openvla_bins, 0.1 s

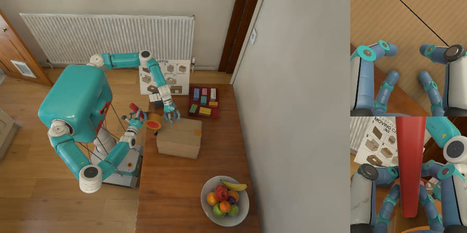R -216 -27 1254, 22 -79 58, 96 29 3, 27, tips 0 -19 121, 21 0 122, 0 21 122, -20 0 121. L -10 19 1369, 27 84 48, -25 54 -80, 45, tips 0 28 123, 28 0 123, 0 -29 123, -30 0 123. Base. Camera 2129, 1 -56 -83

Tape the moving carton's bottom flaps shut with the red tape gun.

128 128 128 128 128 128 25 128 128 128 128 128 128 128 128 128 128 128 128 128 128 128 128 128 128 132 128 128 128 128 128 128 128 128 128 128 128 128 128 128 128
